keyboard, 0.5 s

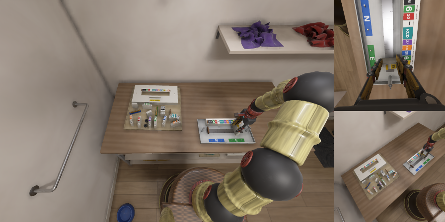R 514 858 418, 0 100 0, -1 0 100, 44. Base. Camera 1760, 0 84 55, 100 0 0

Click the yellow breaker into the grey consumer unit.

> d1 r14 w3 x11
